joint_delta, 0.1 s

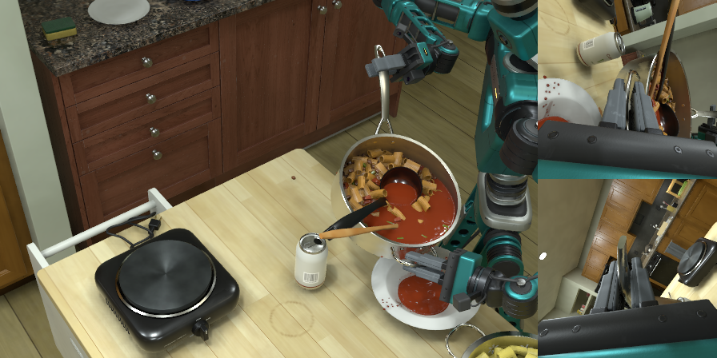R joints 95 22 -91 141 -9 -78 -29, 368 84 359, 73 65 21, 51 -31 -80, 14. L joints 97 146 -112 122 -17 45 -36, 260 447 165, 90 -41 -17, -7 -51 86, 12. Torso joints 249. Camera 417 1428 1241, 9 -73 -67, -99 -15 2

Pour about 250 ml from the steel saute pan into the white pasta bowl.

R507497512499506503503486 L477497510508537500479488 T497
